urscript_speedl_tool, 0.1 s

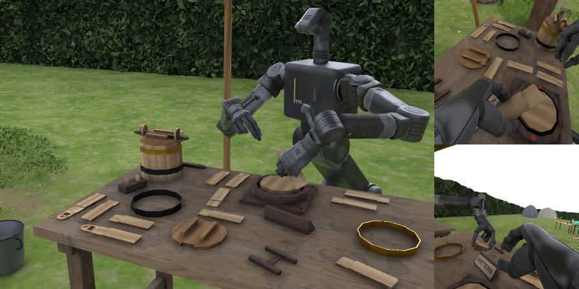R 142 410 1377, 48 64 -59, -23 -56 -80, 19, tips 15 29 124, 23 63 125, 6 63 125, -10 40 65, -21 39 59. L 241 476 1233, 13 74 66, 92 -34 20, 38, tips 15 -19 124, 23 -72 126, 7 -73 125, -10 -42 56, -22 -42 51. Base. Camera 638, 0 31 95, 100 0 0

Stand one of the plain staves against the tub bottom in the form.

speedl(in_tool([0.034, 0.104, 0.125, -0.21, 0.28, -0.39]), a=5) # right
rq_move(198) # right
set_thumb([0.000, 0.021, 0.007]) # right
set_index([0.000, 0.000, 0.000]) # right
set_middle([0.000, 0.000, 0.000]) # right
set_ring([0.000, 0.000, 0.000]) # right
set_little([0.009, 0.001, 0.008]) # right
speedl(in_tool([0.052, -0.017, -0.008, -0.11, 0.35, -0.37]), a=5) # left
rq_move(193) # left
set_thumb([0.000, 0.000, 0.000]) # left
set_index([0.000, 0.000, 0.000]) # left
set_middle([0.000, 0.000, 0.000]) # left
set_ring([0.000, 0.000, 0.000]) # left
set_little([0.000, 0.000, 0.000]) # left
set_base([0.000, 0.000, 0.00])
